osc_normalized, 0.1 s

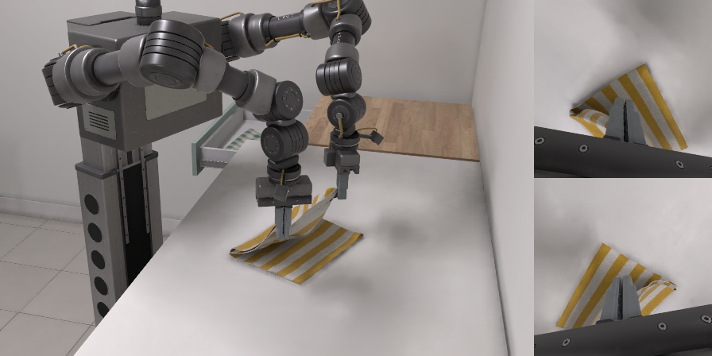R 550 -124 944, 0 0 -100, -71 -70 0, 3. L 552 118 944, 0 0 -100, 70 -71 0, 2. Base. Camera 1222 -1091 1596, -54 73 -41, 80 60 1

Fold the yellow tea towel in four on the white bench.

[-0.002, -0.002, 0.043, 0.000, 0.000, 0.000, 0.93, 0.000, 0.000, 0.043, 0.000, 0.000, 0.000, 1.00, 0.000, 0.000, 0.000]
